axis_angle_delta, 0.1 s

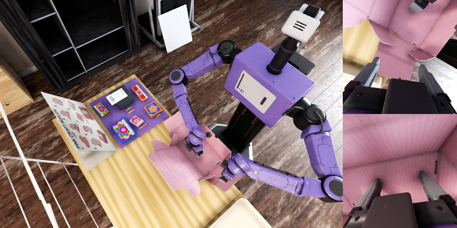R 438 -34 815, 0 0 -100, 0 -100 0, 94. L 420 177 948, -8 -12 -99, -94 -32 12, 94. Base. Camera 820 219 2000, -32 -38 -87, -79 62 2

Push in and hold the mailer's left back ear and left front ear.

right position: 0.0 -0.1 -0.9; rotation: 0.56 0.72 -0.41 0.5
left position: 1.2 -3.0 -1.6; rotation: 0.29 -0.21 -0.93 17.6; gripper: 9.4
base: 0.0 0.0 0.0
